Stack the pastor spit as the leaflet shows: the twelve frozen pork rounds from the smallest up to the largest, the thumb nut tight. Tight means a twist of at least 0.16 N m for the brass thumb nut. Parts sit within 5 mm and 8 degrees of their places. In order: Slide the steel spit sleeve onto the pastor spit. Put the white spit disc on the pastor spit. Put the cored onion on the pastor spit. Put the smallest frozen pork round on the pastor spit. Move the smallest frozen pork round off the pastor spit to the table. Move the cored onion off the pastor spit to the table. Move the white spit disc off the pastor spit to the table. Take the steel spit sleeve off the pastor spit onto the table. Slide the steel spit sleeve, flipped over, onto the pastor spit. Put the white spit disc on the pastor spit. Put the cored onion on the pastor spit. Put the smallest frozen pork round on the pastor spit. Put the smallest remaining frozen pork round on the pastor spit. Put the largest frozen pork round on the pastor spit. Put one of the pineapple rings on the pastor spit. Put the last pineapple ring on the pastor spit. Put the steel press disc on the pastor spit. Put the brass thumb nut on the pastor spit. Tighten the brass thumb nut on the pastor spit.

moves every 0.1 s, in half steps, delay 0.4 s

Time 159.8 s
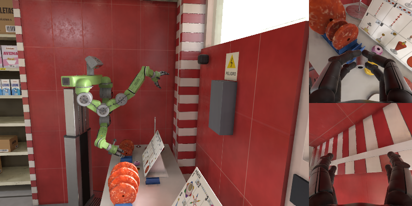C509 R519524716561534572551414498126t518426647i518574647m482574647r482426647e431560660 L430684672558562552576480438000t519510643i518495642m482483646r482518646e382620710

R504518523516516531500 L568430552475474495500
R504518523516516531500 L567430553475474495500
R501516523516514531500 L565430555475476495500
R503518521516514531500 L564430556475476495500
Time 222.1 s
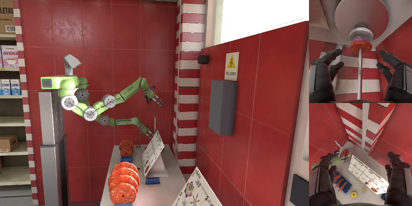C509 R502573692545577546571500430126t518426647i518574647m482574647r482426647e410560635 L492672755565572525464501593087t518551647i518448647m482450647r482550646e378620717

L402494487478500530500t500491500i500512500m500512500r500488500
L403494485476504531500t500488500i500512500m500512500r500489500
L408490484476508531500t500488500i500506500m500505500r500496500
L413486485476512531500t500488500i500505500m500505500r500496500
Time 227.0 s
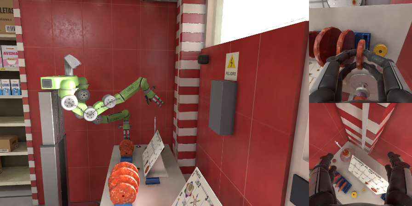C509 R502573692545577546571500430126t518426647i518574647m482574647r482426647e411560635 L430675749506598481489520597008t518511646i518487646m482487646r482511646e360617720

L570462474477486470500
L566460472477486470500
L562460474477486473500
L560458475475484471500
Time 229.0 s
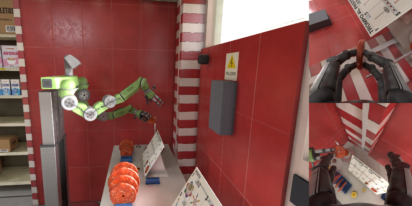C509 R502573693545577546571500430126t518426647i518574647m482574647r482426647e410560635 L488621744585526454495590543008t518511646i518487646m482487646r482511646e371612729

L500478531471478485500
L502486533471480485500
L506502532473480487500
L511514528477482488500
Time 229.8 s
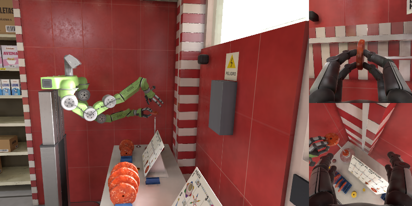C509 R502573692545577546571500430126t518426647i518574647m482574647r482426647e410560635 L492610757597491479510599504008t518511646i518487646m482487646r482511646e367618726

hold
hold
L497502497
L497508497502500499500
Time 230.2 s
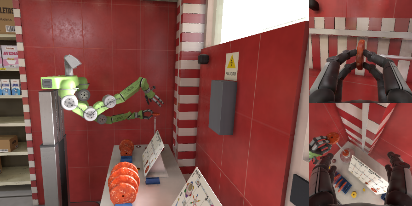C509 R502573693545577546571500430126t518426647i518574647m482574647r482426647e410560635 L494614760598486485513599497008t518511646i518487646m482487646r482511646e368620726

L496510495
L496512495503500500500
L496514495
L496512498
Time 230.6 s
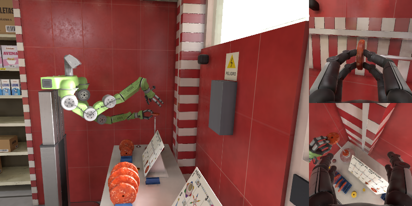C509 R502573692545576546571500430126t518426647i518574647m482574647r482426647e410560635 L494614760598486485513599497008t518511646i518487646m482487646r482511646e368620726

L496512498
L497512497
L497512497
L497510497
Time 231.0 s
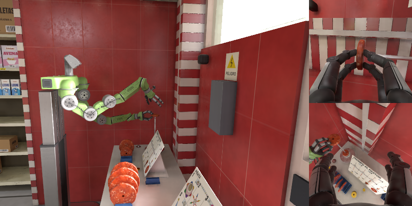C509 R502573693545577546571500430126t518426647i518574647m482574647r482426647e410560635 L494617760598487485513599498008t518511646i518487646m482487646r482511646e368621726

L497508497
L497504497
hold
hold
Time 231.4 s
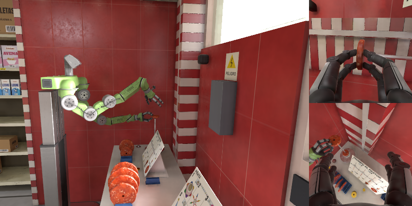C509 R502573693545577546571500430126t518426647i518574647m482574647r482426647e410560635 L494621760598487485513599498008t518511646i518487646m482487646r482511646e368622726

hold
L499502498
L499508498
L497516497
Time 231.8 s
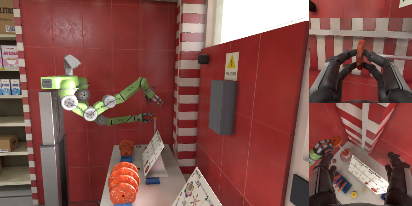C509 R502573692545577546571500430126t518426647i518574647m482574647r482426647e410560635 L494622760598487485513599498008t518511646i518487646m482487646r482511646e368622726

L497522497t500476487i500535479m500535479r500466480
L497532497t500491497i500513495m500513495r500487495
L497546497501500504500t500501500i500500501m500500501r500500501
L497564497503500516500i500499500m500499500r500501499
L500574497505500527500t500501499i500498500m500499500r500501499
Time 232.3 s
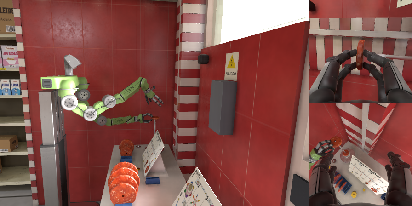C509 R502573692545577546571500430126t518426647i518574647m482574647r482426647e410560635 L494624760598487485513599498008t518511646i518487646m482487646r482511646e368623726

L502576496506500534500t500501499i500498499m500499499r500501499
L503570495506500537500i500499499m500499499
L505570496506500537500t500505500i500496500m500495500r500505500
L503570497506498537500t500504500i500497500m500496500
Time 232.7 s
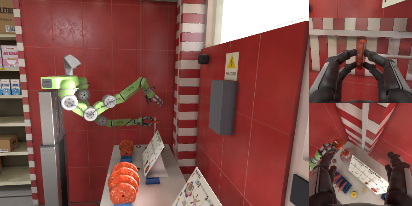C509 R502573693545577546571500430126t518426647i518574647m482574647r482426647e410560635 L494635760599492485508600499013t518514647i518485647m482485647r482514647e369624727

L503574497506498537500t500504501i500497501m500496501r500506501
L503576497506500534500r500505500e536470514
L502570499505500525500t500502500r500503500e536476514
L499558498503500513500t500501500i500499500r500499500e529486512
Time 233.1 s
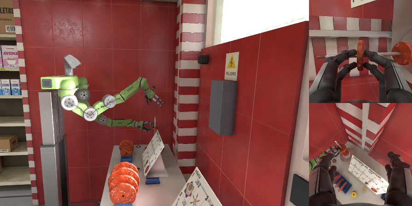C509 R502573692545576546571500430126t518426647i518574647m482574647r482426647e410560635 L495652759597517485483598503017t518516646i518483646m482483646r482516646e371621727

L497542497501500507500e518498508
L496524498
L489512499
L482506500
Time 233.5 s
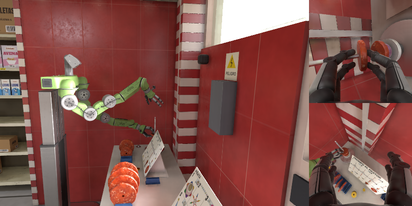C509 R502573692545576546571500430126t518426647i518574647m482574647r482426647e410560635 L496669759591539486461592506025t518521647i518480647m482480647r482523646e377617730

L480504498
L483506499
L484508500
L480510501
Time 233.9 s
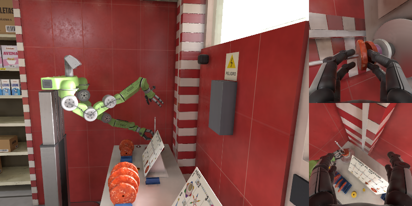C509 R502573693545577546571500430126t518426647i518574647m482574647r482426647e411560635 L495676759590542486458591507026t518521647i518479647m482480647r482522647e378618731

L469500503
L459490504
L460482503
L472482501
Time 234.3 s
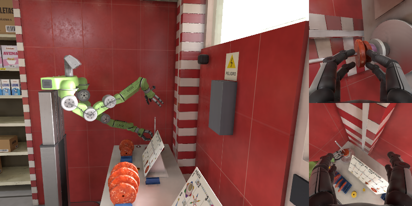C509 R502573692545576546571500430126t518426647i518574647m482574647r482426647e411560635 L491678760590542486458591507026t518521647i518479647m482480647r482521647e376619730

L484488500
hold
hold
hold
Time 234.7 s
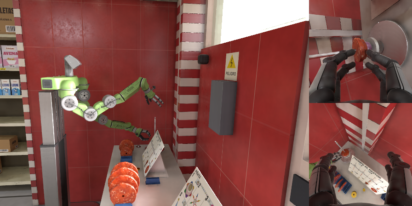C509 R502573693545577546571500430126t518426647i518574647m482574647r482426647e411560635 L484677761590542487458591507026t518521647i518479647m482480647r482521647e369621728

L497496497
hold
L493492492
L488488484503504500500
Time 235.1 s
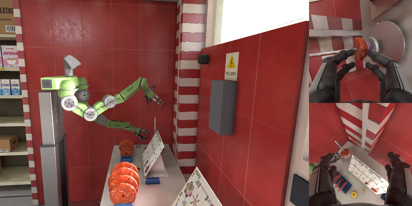C509 R502573692545577546571500430126t518426647i518574647m482574647r482426647e411560635 L482676761590542487458591507026t518521647i518479647m482480647r482521647e368622727

L483480465505512503500t500499500i500501500r500499500
L479470442511522507500
L480466425513528510500
L485470418515532511500
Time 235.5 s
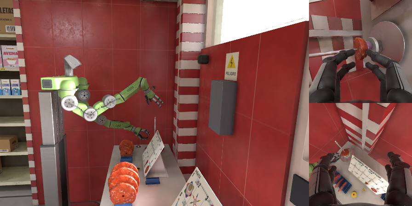C509 R502573692545577546571500430126t518426647i518574647m482574647r482426647e411560635 L482676761590542487458591507026t518521647i518479647m482480647r482521647e367622727

L489476420518532511500
L489480423519532513500
L486484425517532514500
L483486428517530514500
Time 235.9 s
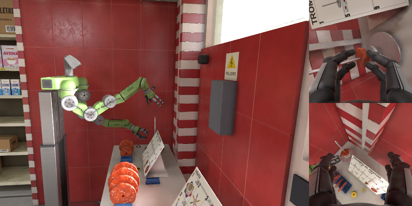C509 R502573693545577546571500430126t518426647i518574647m482574647r482426647e411560635 L479672752586546479456588517024t518520647i518480647m482480647r482520647e363621722

L478490432519530513500
L474490436522530513500
L468492441523528515500
L463492448523526515500
